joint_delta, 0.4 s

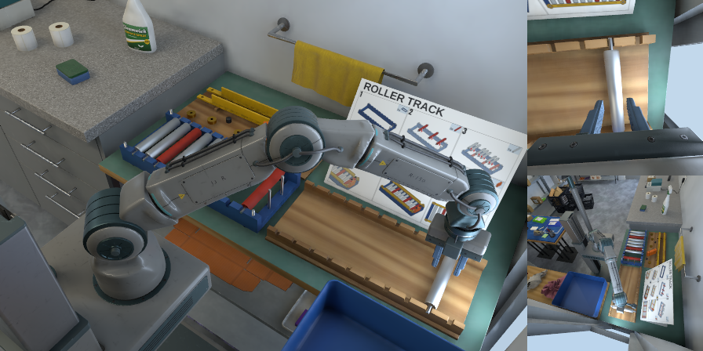R joints 45 57 -20 57 17 64 -64, 455 -561 81, 1 -7 -100, 2 -100 7, 36. Torso joints 476. Base. Camera -247 -539 912, 59 39 -70, 56 -83 1

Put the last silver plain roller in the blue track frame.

R502506501496500499500500 B500500500
